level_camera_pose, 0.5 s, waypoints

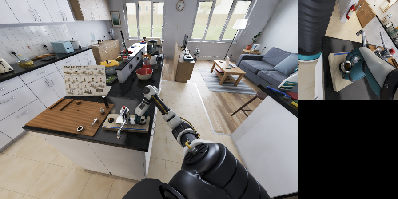R -47 566 463, 0 100 0, -73 0 -69, 46, tips 15 16 124, 24 77 126, 6 77 125, -10 40 66, -22 39 59. Base. Head -42 38. Camera 624, 0 63 78, 100 0 0
R488641366500600500427500431046t500500500i500500500m500500500r500500500l500500500 B500500500 E500500

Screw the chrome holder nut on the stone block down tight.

R488641366500600500427500431031t500505500i500490500m500491500
